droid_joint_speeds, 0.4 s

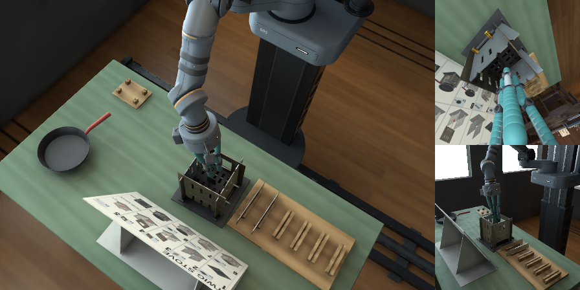R joints 44 -59 51 101 24 33 63, 544 67 919, -1 26 -97, -100 -8 -1, 20. Torso joints 865. Base. Camera 970 341 1960, -42 -26 -87, -57 82 3

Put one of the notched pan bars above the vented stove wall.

[0.32, -0.72, -0.28, 0.33, 0.58, -0.61, -0.24, 0.84, 0.000, 0.000, 0.000, 0.000]
